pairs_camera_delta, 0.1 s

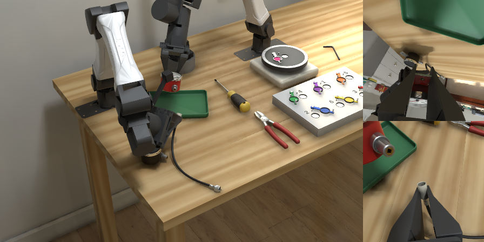R -12 -8 1406, 54 24 80, 78 19 -59, 13. L -32 -120 1486, -14 99 3, 99 14 5, 23. Camera 924, -3 -80 -60

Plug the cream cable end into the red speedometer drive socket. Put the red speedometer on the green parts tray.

R: position x=+0 y=+2 z=-4 rotation rx=-5.9 ry=-0.7 rz=-2.7 grip=-10 | L: position x=+0 y=+2 z=-3 rotation rx=+0.5 ry=-0.7 rz=+1.1 grip=-10
